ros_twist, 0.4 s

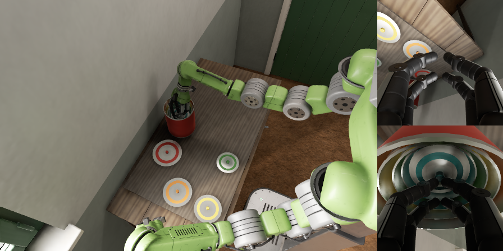R 710 -104 153, 12 35 -93, -95 32 0, 3, tips 18 -9 146, 18 10 146, -18 9 146, -18 -8 146. L 521 420 244, 25 -28 -93, 75 67 0, 8, tips 18 12 146, 18 -12 147, -18 -11 146, -18 11 146. Base. Camera 281 491 1167, 29 -46 -84, -90 -44 -6

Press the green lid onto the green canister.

right_twist: {linear: {x: 0.000, y: -0.001, z: 0.094}, angular: {x: 0.00, y: 0.00, z: 0.00}}
right_gripper: {position: 0.009}
right_thumb: {thumb_x: 0.000, thumb_y: 0.002, thumb_z: 0.001}
right_index: {index_x: 0.000, index_y: 0.000, index_z: 0.000}
right_middle: {middle_x: 0.000, middle_y: 0.000, middle_z: 0.000}
right_ring: {ring_x: 0.000, ring_y: 0.000, ring_z: 0.000}
left_twist: {linear: {x: 0.000, y: 0.000, z: 0.000}, angular: {x: 0.00, y: 0.00, z: 0.00}}
left_gripper: {position: 0.008}
left_thumb: {thumb_x: 0.000, thumb_y: 0.000, thumb_z: 0.000}
left_index: {index_x: 0.000, index_y: 0.000, index_z: 0.000}
left_middle: {middle_x: 0.000, middle_y: 0.000, middle_z: 0.000}
left_ring: {ring_x: 0.000, ring_y: 0.000, ring_z: 0.000}
cmd_vel: {linear: {x: 0.000, y: 0.000}, angular: {z: 0.000}}
